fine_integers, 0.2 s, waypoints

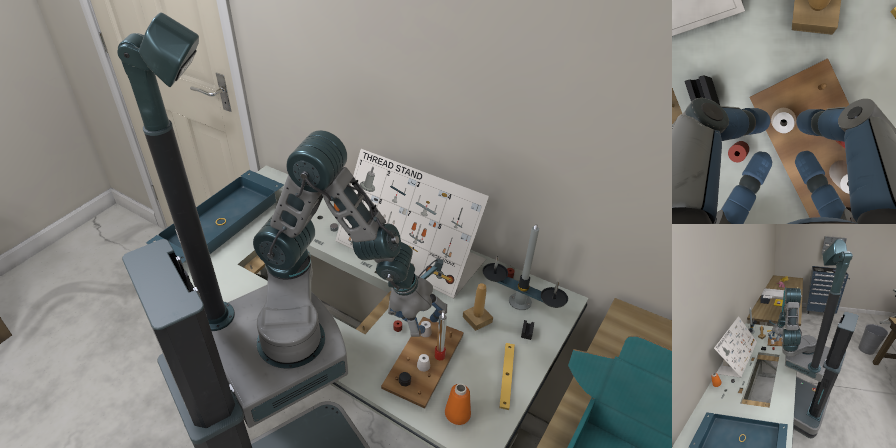R 389 -59 84, 33 2 -94, -63 -74 -23, 41, tips 0 -31 157, 29 0 157, 0 29 157, -30 0 156. Base. Camera -211 -801 1206, 35 68 -65, 86 -51 -7
38948,-5862,8388,-27705,10730,-4588,4070,0,-3067,15703,2925,0,15666,0,2903,15654,-2995,0,15634,0,0,0

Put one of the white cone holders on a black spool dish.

39806,-5825,5798,-27709,10728,-4613,4405,0,-3188,15739,3125,0,15727,0,3107,15716,-3177,0,15694,-5,0,1
